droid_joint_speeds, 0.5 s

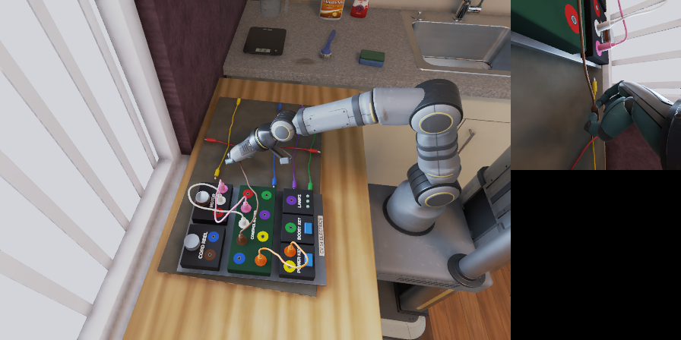R joints -6 16 -12 103 19 15 -62, 584 -51 937, 26 -43 -86, 86 52 0, 2, tips 15 28 90, 15 48 92, 6 37 53. Torso joints 466. Base. Camera 448 507 1623, 9 -61 -79, -99 -14 -1

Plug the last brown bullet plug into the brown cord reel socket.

[-0.40, -0.23, -0.36, -0.01, -0.34, 0.10, 0.77, 1.00, 0.000, 0.000, 0.000, 0.000, 0.000, 0.000, 0.000, 0.000, 0.000, 0.000, 0.000, 0.000, 0.000]
